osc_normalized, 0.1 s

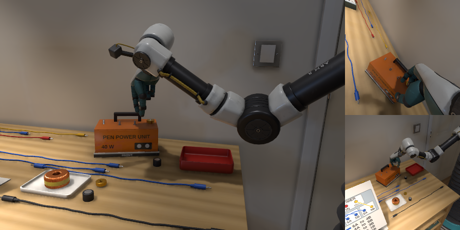R 525 -495 969, 0 1 -100, 37 -93 0, 18, tips 15 24 124, 15 70 126, 6 43 74, -10 40 66, -22 39 60. Base. Camera 454 262 1138, -4 -97 -23, -100 3 3

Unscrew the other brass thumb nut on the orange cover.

[-0.041, -0.093, 0.001, -0.003, -0.003, -0.178, 0.63, 0.000, 0.000, 0.000, 0.000, 0.000, 0.000, 0.000, 0.000, 0.000, 0.000, 0.000, 0.000, 0.000, 0.000, 0.000, 0.000, 0.000, 0.000]
